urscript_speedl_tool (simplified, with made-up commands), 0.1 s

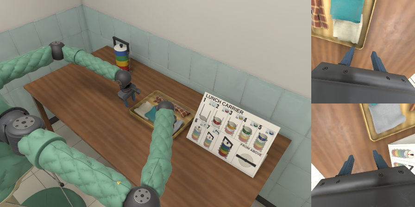R 50 1013 868, 4 99 16, 74 -13 66, 57. L -162 1021 1121, 10 99 12, -65 15 -74, 50. Base. Camera 1931, 0 68 74, 100 1 0

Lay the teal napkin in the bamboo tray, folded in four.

right: speedl(in_tool([-0.128, -0.051, -0.041, 0.07, -0.09, 0.07]), a=5)
right: rq_move(109)
left: speedl(in_tool([-0.066, 0.037, -0.038, -0.12, -0.01, 0.00]), a=5)
left: rq_move(122)
set_base([0.000, 0.000, 0.00])
